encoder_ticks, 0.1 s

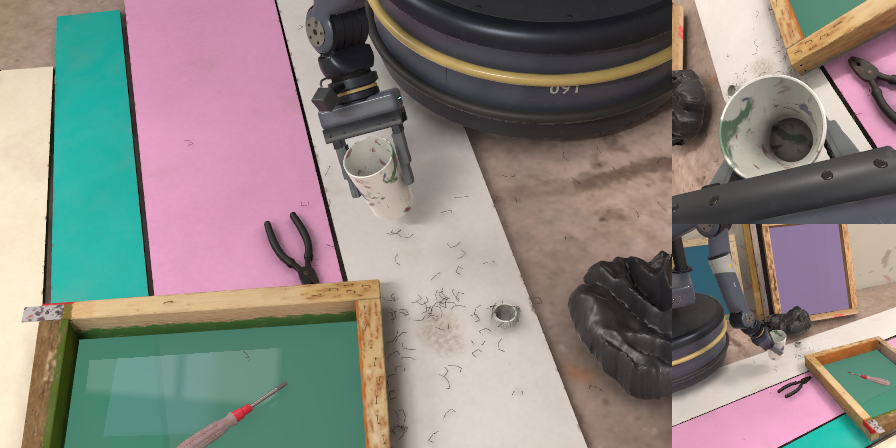R joints -49 85 81 -79 -35 -132, 277 446 137, -23 60 -77, 96 -1 -29, 67. Torso joints 23. Camera 269 1363 1116, 6 -65 -76, -100 0 -7
1486,3012,2973,1154,1649,551,67,23

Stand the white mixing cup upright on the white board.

1509,3015,2988,1163,1644,377,61,23
